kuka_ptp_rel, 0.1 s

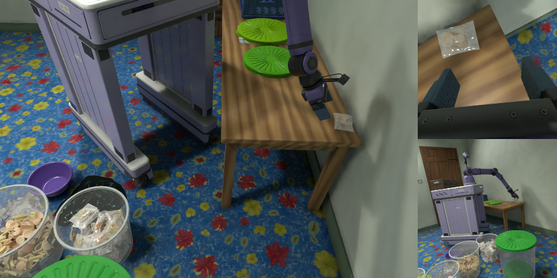R joints -41 89 -27 76 145 26 60, 927 243 629, 53 28 -80, 46 -89 -1, 94. Camera 1243 -627 1275, -52 49 -70, 68 73 1

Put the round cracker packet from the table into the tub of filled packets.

PTP_REL {A1 1.04, A2 0.86, A3 2.36, A4 -4.49, A5 -3.56, A6 -3.27, A7 1.61}
GRIP(94.0)
